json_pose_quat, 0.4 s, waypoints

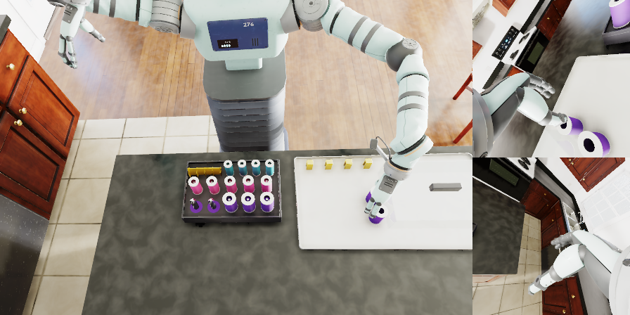R 327 -356 466, 0 0 -100, 83 -56 0, 81, tips 13 -10 103, 18 89 104, 3 90 105. L 613 365 134, 0 -1 -100, -88 47 0, 47, tips 12 -10 105, 18 -69 106, 3 -69 105. Base. Camera 952 82 1046, -47 -9 -88, -2 100 -10
{"right": {"position": [0.327, -0.356, 0.466], "rotation": [0.001, -0.884, -0.467, -0.001], "gripper": 0.081, "thumb": [0.013, -0.010, 0.103], "index": [0.018, 0.089, 0.104], "middle": [0.003, 0.090, 0.105]}, "left": {"position": [0.613, 0.365, 0.134], "rotation": [0.001, 0.515, -0.857, 0.003], "gripper": 0.047, "thumb": [0.012, -0.010, 0.105], "index": [0.018, -0.069, 0.106], "middle": [0.003, -0.069, 0.105]}, "base": [0.000, 0.000, 0.000]}

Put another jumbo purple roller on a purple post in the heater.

{"left": {"position": [0.616, 0.403, 0.102], "rotation": [0.001, 0.518, -0.855, -0.001], "thumb": [0.012, -0.009, 0.105]}}
